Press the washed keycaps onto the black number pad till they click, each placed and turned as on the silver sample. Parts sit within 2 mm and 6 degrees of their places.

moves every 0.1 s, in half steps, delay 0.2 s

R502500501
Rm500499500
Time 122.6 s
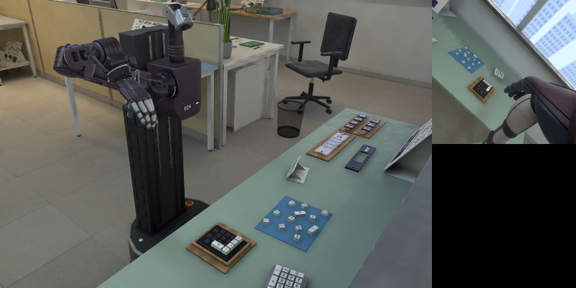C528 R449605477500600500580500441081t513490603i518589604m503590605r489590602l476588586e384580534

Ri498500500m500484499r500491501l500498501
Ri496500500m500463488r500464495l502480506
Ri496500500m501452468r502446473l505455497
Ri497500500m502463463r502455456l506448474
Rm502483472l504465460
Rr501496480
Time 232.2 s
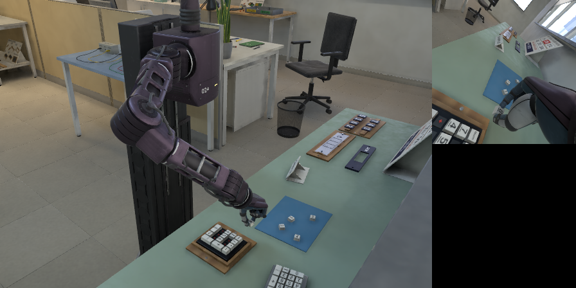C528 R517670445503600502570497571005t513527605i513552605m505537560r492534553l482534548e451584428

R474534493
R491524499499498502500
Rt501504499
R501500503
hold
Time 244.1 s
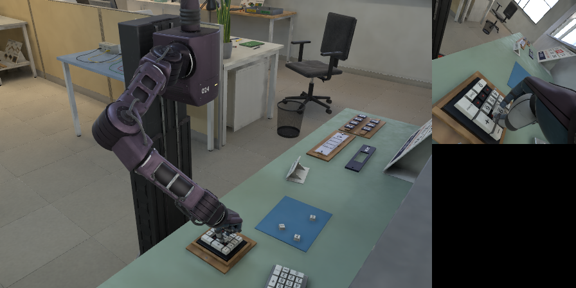C528 R507676439502600502563497577005t513527605i513553605m505537560r492534553l482534548e446588429

R499504502
R500508500
R502510501
R502506501
R501506503
R501504503i500498499m500500499r500500499
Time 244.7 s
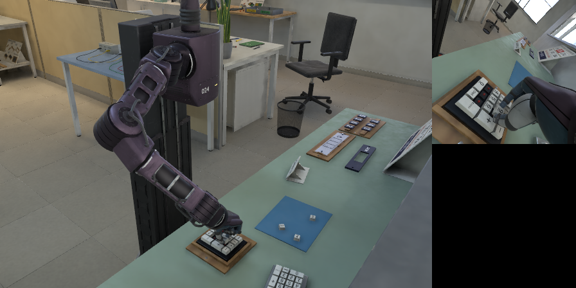C528 R507678439502600502563497577005t513527605i513553605m505537560r492534553l482534548e447589429

Rt500501500i500499500
Rt500499500i500501500m500500501r500500501
Rt500496500i500503500m500500501r500500501
Rt500494500i500505500
hold
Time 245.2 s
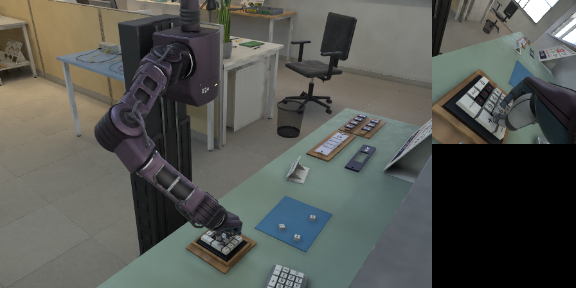C528 R507678439502600502563497577006t513527605i513554605m505537560r492534553l482534548e448589429

Ri500502500
Rt500497500
Rt500497500
hold
R500500500
R497494498494500506500
R494488494486500510500
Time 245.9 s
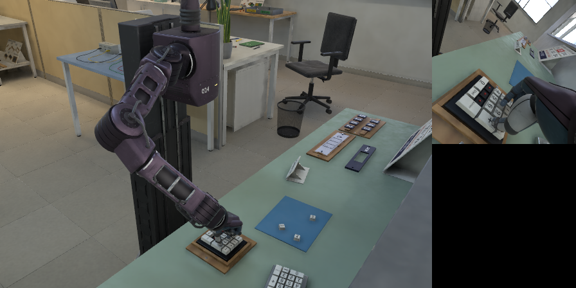C528 R507678439502600502563497577014t513521605i513557605m505537560r492534554l482534548e448589429

R492488490482500513500t500499500l500500501
R489492488482500513500m500500501r500500501
R491496492489500510500t500501500
hold
Rm500500501l501499501
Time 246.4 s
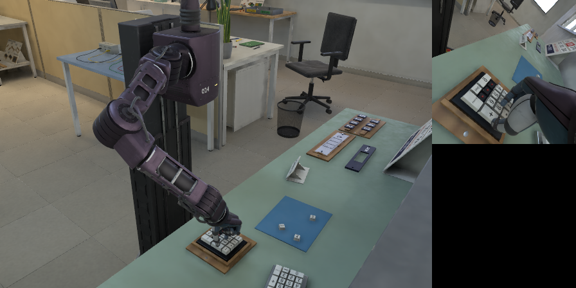C528 R505676436494599491563511577015t512520605i513557605m505537561r492534554l482534549e447586429

Rr500499501
hold
R502502501
R500504500
R499508502
R499508502
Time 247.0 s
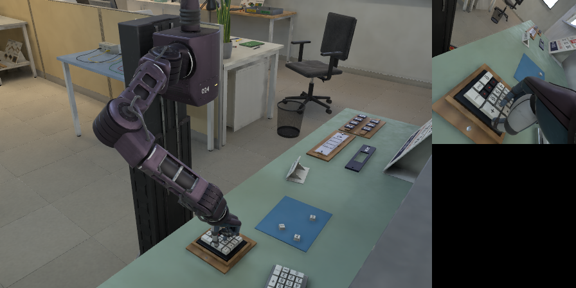C528 R504677436492599490563512577014t513521605i513557605m505537562r492533556l483533550e447586429

R501510503
R502514501
R500514500
Ri499503501
hold
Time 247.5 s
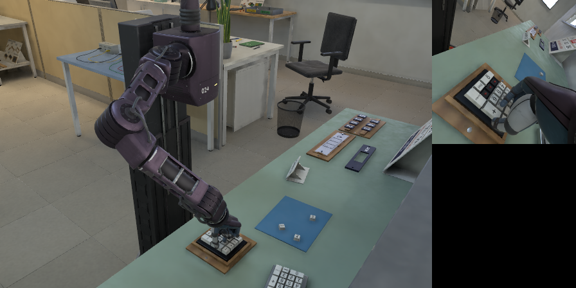C528 R505678436493599491563512577012t513521605i513555604m505537562r492533556l483533550e448587429

Ri499504502
Ri499505502
Ri498505502
R499502497i498506501
R501490498
R508474503501498498500i499506501
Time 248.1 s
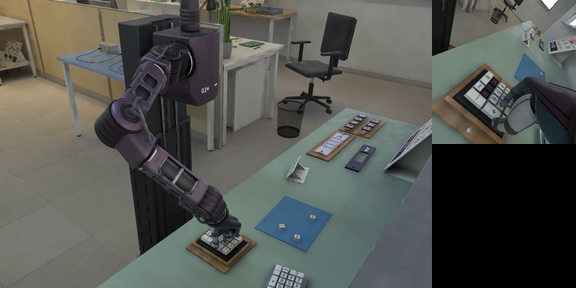C528 R504678436493599491563511577012t513521605i513555605m505537562r492533556l483533550e448587429

R519458512505496496500i500501500
R543460525509494494500i501498500
R571470538509490494500i501497499e548502493
R595486549509486494500e579510491
R609492556509484494500e599514494
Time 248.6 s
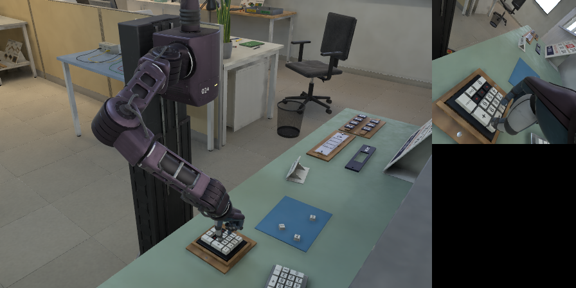C528 R512671440497600495560506580015t513521605i513559606m506537562r492533556l483533550e450585428

R615498562509484494500
R617498563509484494500
R615500565507484497500
R618498564504484498500e615520528
R617498563501484498500e616516538
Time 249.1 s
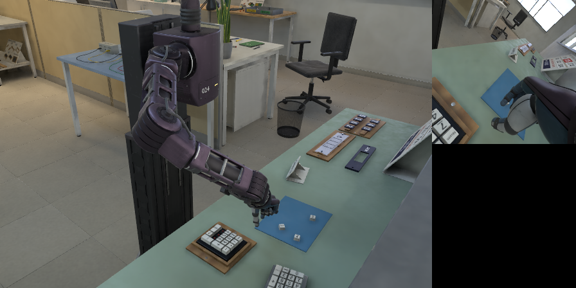C528 R538670453501600502549497587014t513521605i513558605m506537562r492533556l483533550e477591429

R618500564498484499500e617518551
R612504562498484499500e609526563
R605512558498486499500e605530574
R584526547498488499500
R561540534498492499500
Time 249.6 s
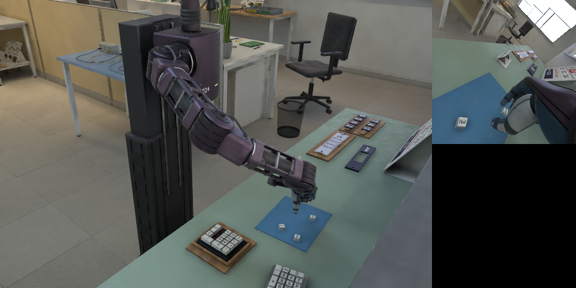C528 R567670468501600503536497593014t513521605i513558605m506537562r492533556l483533550e506597443

R533546519
R512540508
R501526503
R499510502
hold
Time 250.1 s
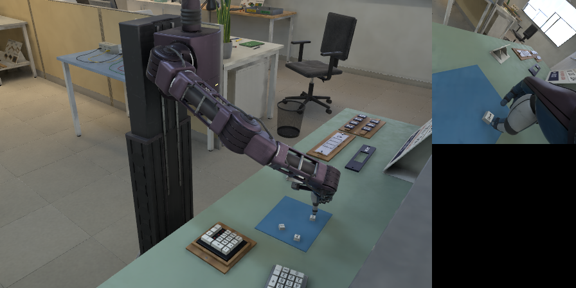C528 R578680474500600503532497595014t513521605i513558605m506537562r492533556l483533550e516605456

hold
R497510501
R496522500
R494526501
R496522502
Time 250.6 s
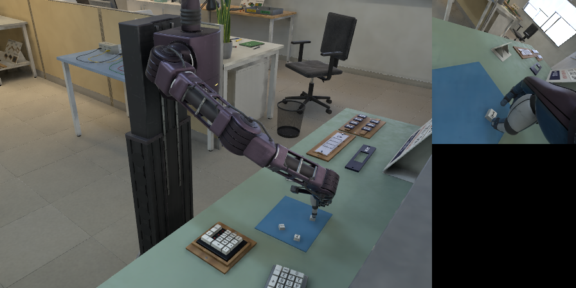C528 R578683474501600503532497595014t513521605i513558605m506537562r492533556l483533550e516607457

R501514503
R501508503
hold
hold
Rt500505500i500495500
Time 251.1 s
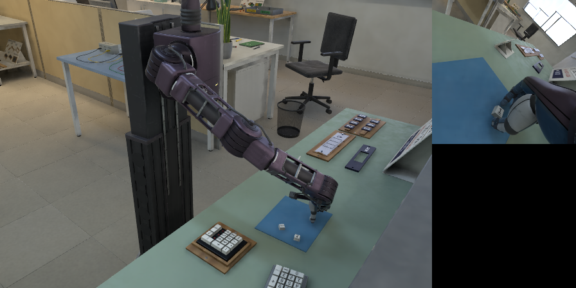C528 R578686474501600503532497595014t513521605i513558605m506537562r492533556l483533550e517610460

hold
Rt500505500i500495500
Rt500505500i500495500
Rt500505500i501495500
Rt500502500i500498500
Rt500503499i500497499m500500499r500501499l500500499
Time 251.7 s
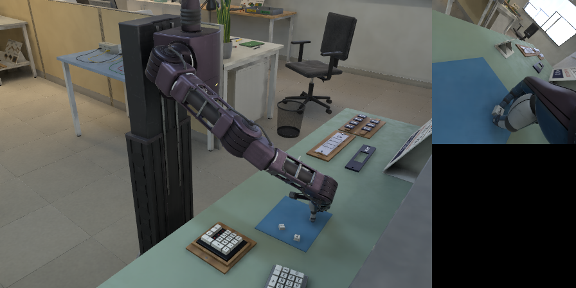C528 R578686474501600503532497595006t513526605i513553606m506537562r492533556l483533550e517610460

R499496502m500500498r500500498
R499490502t500506499i501494499l500500498
R499482502m500500498r500500498
R499478502
R500478504
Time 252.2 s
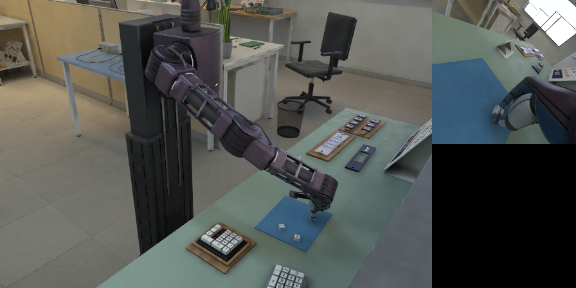C528 R578684473501600503532497595005t512527605i513552606m506537560r492534553l482533548e516608458

R501480503
R501486503
hold
hold
hold
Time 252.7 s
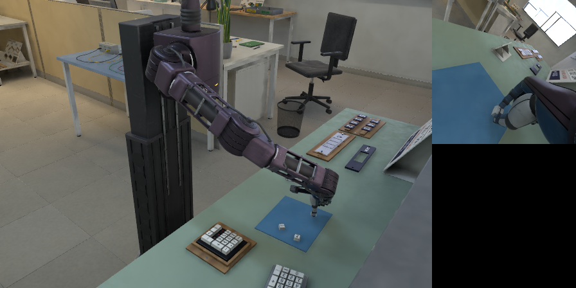C528 R578680473501600503532497595005t512527605i513552606m506537559r492534553l482533548e515606456

hold
Re494510501
Re489522502
Re485528505
Re486528507
Re489528510
Re490528512
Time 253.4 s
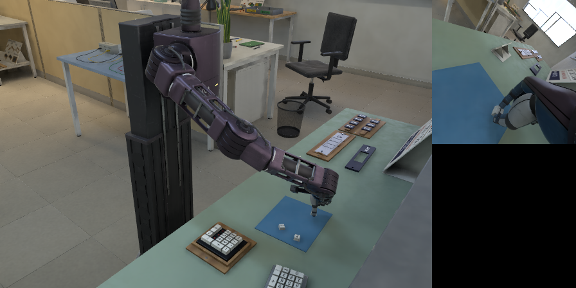C528 R578680474501600503532497595005t512527605i513552606m506537559r492534553l482533548e513611456

Re493526515
Re492526516
R498484503500502500500t501505498l500501499
R494462501500504500500
R475450494498518499500
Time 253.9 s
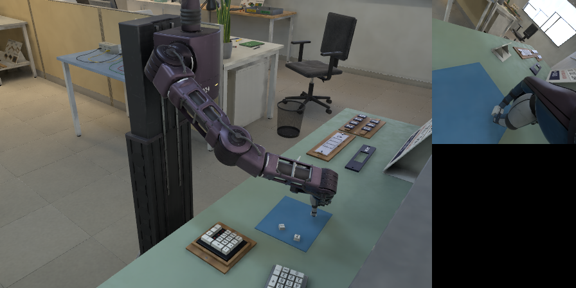C528 R578680474501600503532497595005t512527605i513552606m506537559r492534553l482533548e510617459

R451454488498538499500
R425468480500556500500
R411480476503568499500
R404490476503574499500
R404496476503576499500e358500466
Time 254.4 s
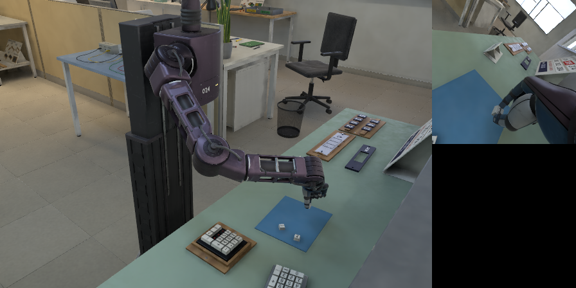C528 R565670469502600501563498578005t513527605i513552606m506537559r492534553l482534547e486618443

R404498476500576500500e366498483
R402500475502578501500
R402500475502578501500
R402500475500578500500
R403500473500578500500
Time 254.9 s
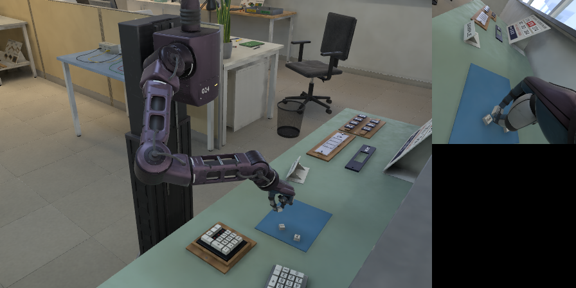C528 R540670462503600500597497522005t513527605i513552606m506537559r492534553l482534547e453616439

R406500473500578500500
R409502475500576500500
R412506474500572500500
R421512478499564502500
R433518478499554502500
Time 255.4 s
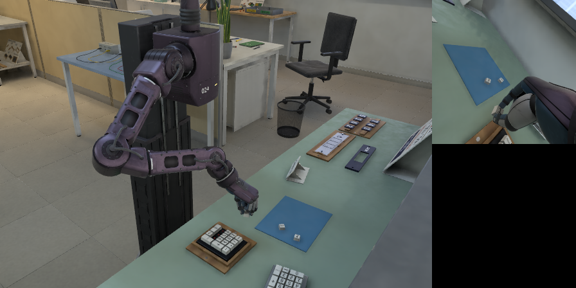C528 R519669457504600499593496464005t513527605i513552606m506537559r492534553l482534547e431613444

R452526486499540502500
R472534492499524502500
R489528498499512502500
hold
R500504500
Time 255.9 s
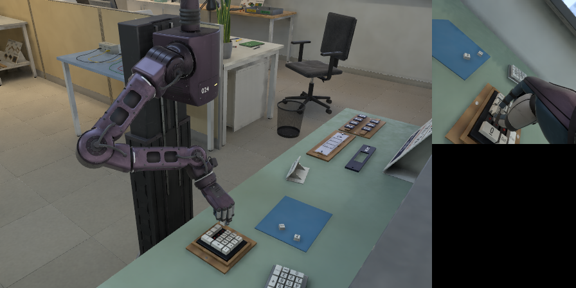C528 R506675453503600497574496433005t513527605i513552606m506537559r492534553l482534547e424614449

R500502500
hold
R502502501
R502506501500498500500
R503508499
R503510499500498500500
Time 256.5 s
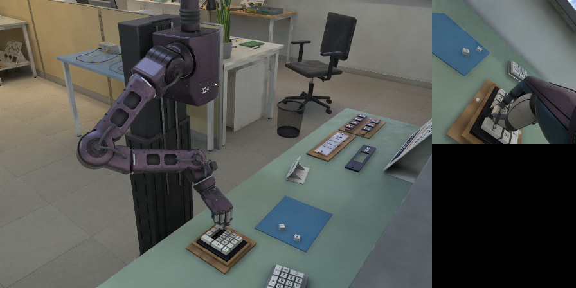C528 R505676452503600497574496433005t513527605i513552606m506537559r492534553l482534547e424615449

R502508501
R502508501
R502506501t500503500i500496499
Rt500501500i500499500
Rt500499500i500502500
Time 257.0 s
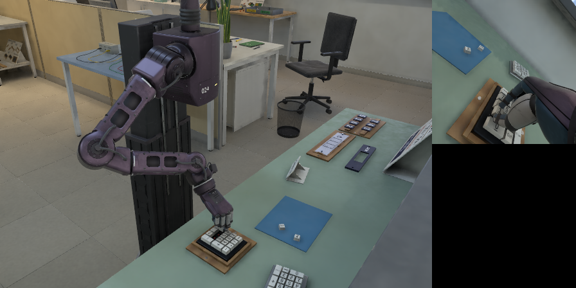C528 R506678452503600497575496434005t513527605i513552606m506537559r492534553l482534547e424615450

Rt500496500i500504500
Rt501493500i500507499
Rt500491500m500500501r500500501l500500501
Rt500491500i500503499m500500502r500500502l500499502
Rt500491500
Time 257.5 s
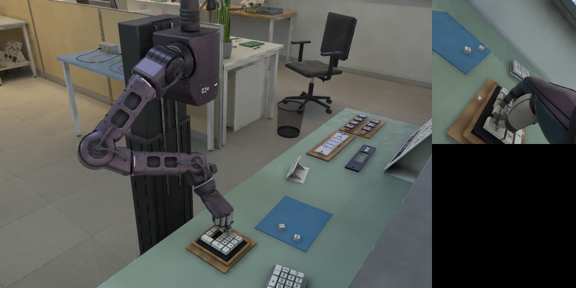C528 R506678452503600497575496434009t513526604i513557606m506537559r492534553l482534547e424615450

Rt500492500i500499500
Rm500500501l500500501
R498500503501500503500r500500501
R496494507506500509500
R492488509512500515500t500498501
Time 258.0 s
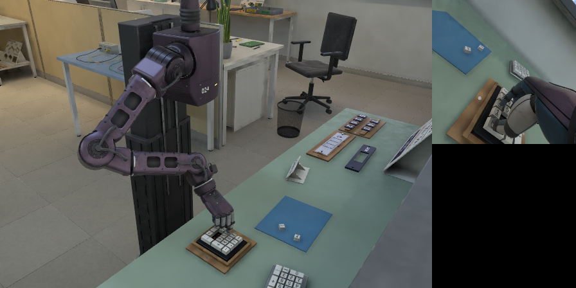C528 R506678452503600497575496434017t513518604i513558605m506537562r492534555l482533549e424615450

R490488512515500517500t500503501
R488494516514500516500t500505501
R491498511t500505500
hold
hold
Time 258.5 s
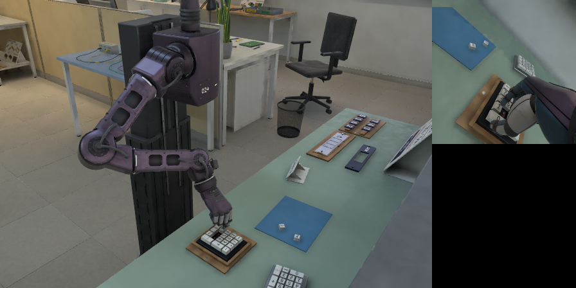C528 R503677455491599507575511434017t513519605i513558605m506537562r492534555l482533550e426613447

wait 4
R503500499
hold
hold
hold
R502502504
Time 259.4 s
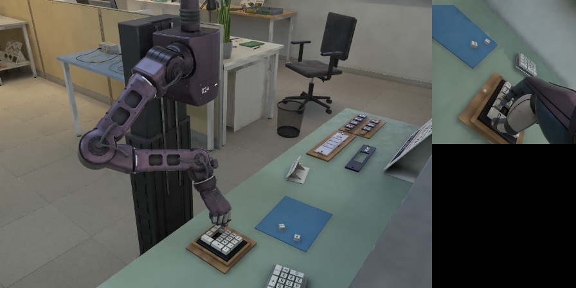C528 R502677455491599508575512434014t513521605i513558605m506537562r492534555l482533550e426613447

R502506504
R501508503
R502508501
R501512503
R501516503
R499516502
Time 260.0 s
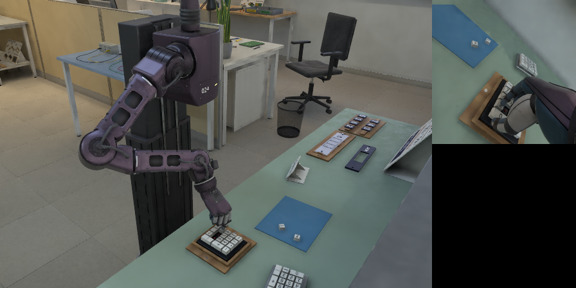C528 R503678455491599507575511434014t513521605i513557605m506537562r492534555l482533550e426614448

hold
Ri499502501
Ri499503501
hold
Ri499504501
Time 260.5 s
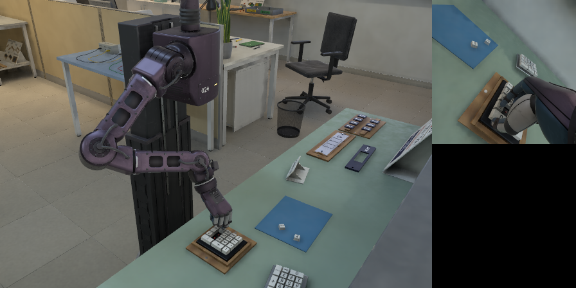C528 R503678455492599507575510434013t513521605i513555604m506537562r492534555l482533550e426614448

R495506504i500505502
R495496504
R501482503501496503500i500505502
R509466501497492498500
R523458501495480492500i500499499
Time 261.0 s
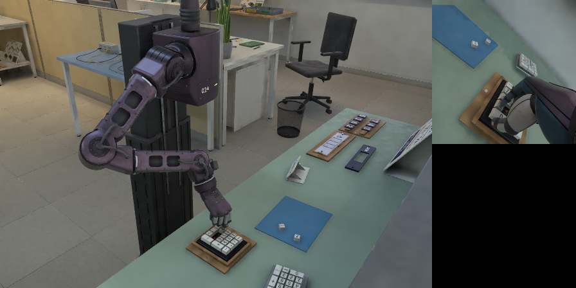C528 R502678455491599507575511434015t513521605i513559606m506537562r492534555l482533550e426613447

R542466501494462491500i500497499
R559478500495446490500
R570490498495436490500
R576494496498430489500
R579498496498426489500
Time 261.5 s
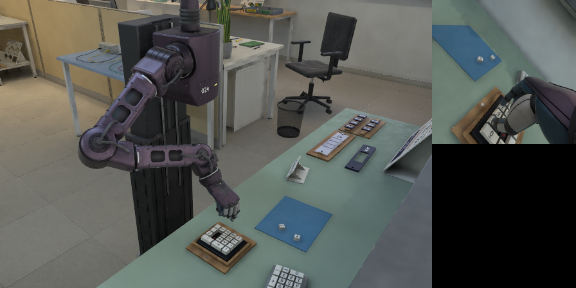C528 R513670455497600501593503464014t513521605i513558606m506537562r492534555l482533550e430610443

R580500497499424490500
R581500495502424494500
R583498494501424498500
R584498495500426500500
R586498496500424500500
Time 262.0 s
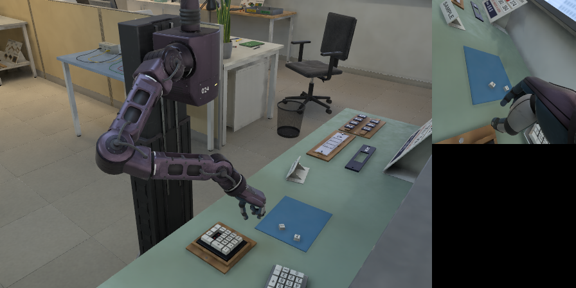C528 R531670453503600500598497521014t513521605i513558606m506537562r492534555l482533550e447610436

R583498496501424498500
R579500499501426498500
R575506498500430500500
R565518499500440500500
R553534499498450499500
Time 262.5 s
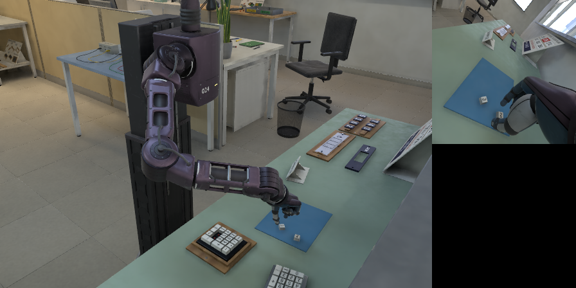C528 R553671452502600503561497579014t513521605i513558606m506537562r492534555l482533550e476614438

R533544500498466499500
R516544501
R504532500497496501500
hold
hold
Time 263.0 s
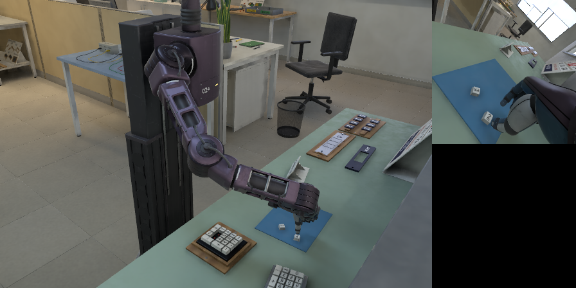C528 R561679451501600504539496592014t513521605i513558606m506537562r492534555l482533550e495617447

hold
R499500502500500500500
hold
R498506503
R495516504
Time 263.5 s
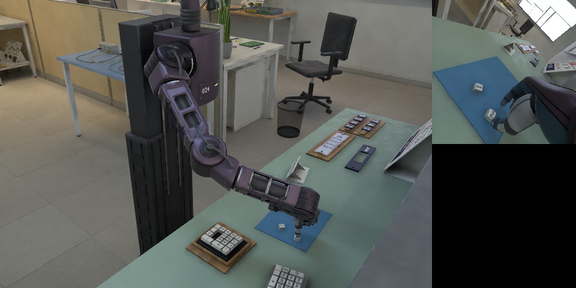C528 R561680451501600503539497592014t513521605i513558606m506537562r492534555l482533550e495617447

R493524503
R496524502
R499518502
R501510503
R499504502
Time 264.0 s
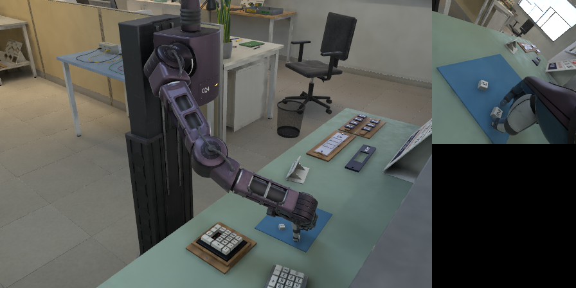C528 R561685451501600503539497592014t513521605i513558606m506537562r492534555l482533550e497619449

hold
hold
Rt500505500i500494500
hold
Rt500505500i501493500
Rt500505500i501493500
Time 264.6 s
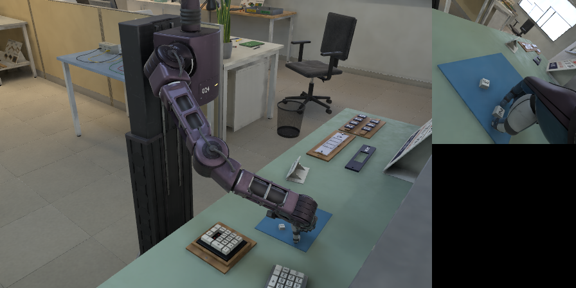C528 R560686451501600503539497592011t513523605i513555606m506537562r492534555l482533550e497619450

Rt500505500i501493500
Rt500503499i500495498
R499496502m500500499r499500498l500500499
R499492502m500500498
R501486503i500497499l500500498
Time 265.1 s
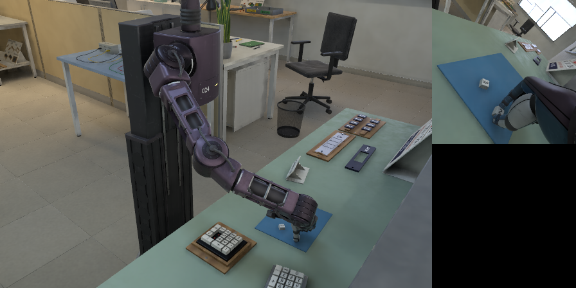C528 R560686451501600503539497592006t513525605i513550606m506537562r492534555l482533550e497619449

R501482503
R501478503
R499478502
R499482502
Rm500500499r500501499
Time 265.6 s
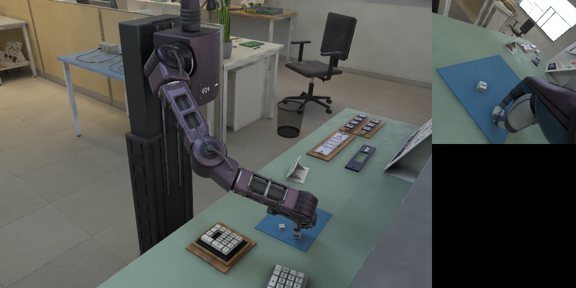C528 R561682451501600503539497592006t513525605i513550606m506537560r491534553l482533548e495618447

hold
hold
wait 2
R498498503
hold
hold
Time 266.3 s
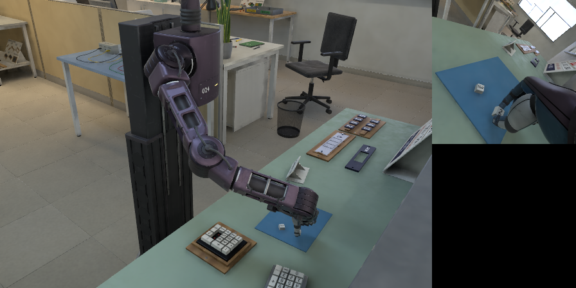C528 R560680451501600503539497592006t513525605i513550606m506537559r491535553l482533548e494617447

hold
R498478503500502500500
R492458502500508500500
R474448500498524499500e433484460
R455454500500540500500e403484455
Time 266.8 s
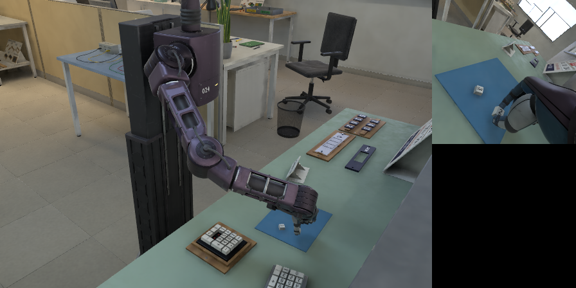C528 R560677451501600503541497591006t513525605i513550606m506537559r491535553l482533548e491616445

R439468499500556500500
R427482499500566500500
R425494499501572498500
R422498500501574498500
R421498501503574499500
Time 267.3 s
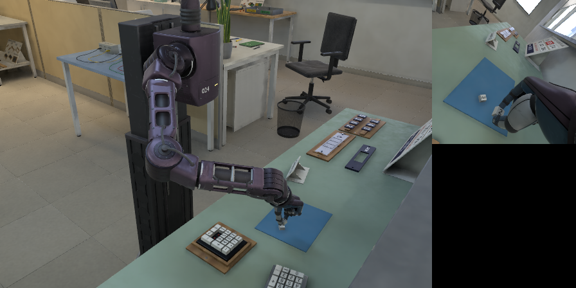C528 R545670450502600501579498562006t513525605i513550606m506537559r491535553l482533548e463612436

R421498501503574499500
R421500501503574499500
R423500501500574500500
R425500499500574500500
R426500497500574500500
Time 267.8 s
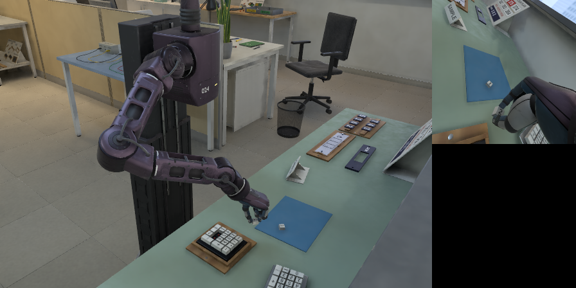C528 R523670450503600499600497497006t513525605i513550606m506537559r491535553l482533548e438605437

R428502497500572500500
R431506496500568500500
R441512495498560499500
R453520496497548501500
R469528499499532502500
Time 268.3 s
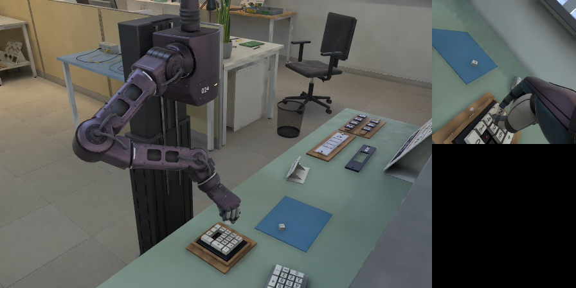C528 R507670449504600498585496447006t513525605i513550606m506537559r491535553l482533548e426603442

R483532501501518503500
R493524500
hold
R502502501
hold
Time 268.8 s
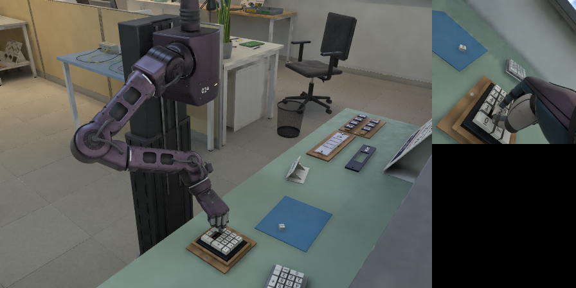C528 R503676449503600498576496435006t513525605i513550606m506537559r491535553l482533548e424607445

hold
hold
hold
R503500499
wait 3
R504504500
R504508500
R504510500
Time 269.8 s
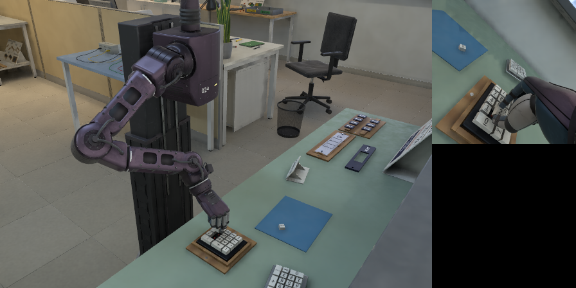C528 R503676449502600498576497435006t513525605i513550606m506537559r491535553l482533548e424608445

R502508501
R502506501
R500506500t500503499i500498499
Rt500501500i500499500
Rt500499500i500501500
